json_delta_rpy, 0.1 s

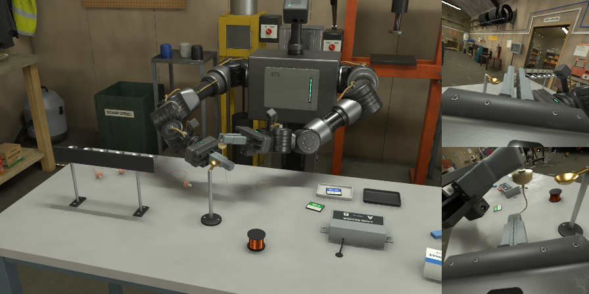R 770 -76 103, 36 91 -21, 93 -37 -1, 0. L 783 -84 190, 75 -60 27, -62 -78 0, 7. Camera 1859 236 656, -88 -27 -40, -29 96 -2

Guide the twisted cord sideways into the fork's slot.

{"left": {"position": {"x": 1.0, "y": 0.1, "z": -0.8}, "grip": 0.00}}
